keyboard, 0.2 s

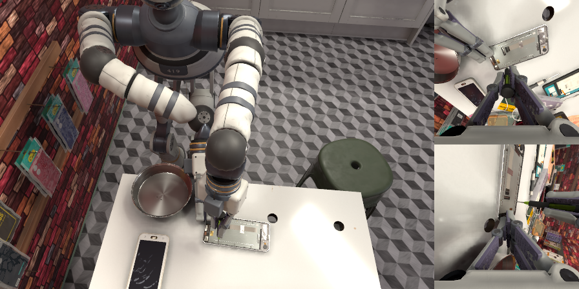R -15 722 314, 5 56 -83, 4 -83 -55, 0. L 18 654 263, -2 99 -15, 89 -5 -46, 10. Camera 745, 2 81 59, 100 -2 0

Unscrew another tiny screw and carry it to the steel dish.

L> e23 l4 x10
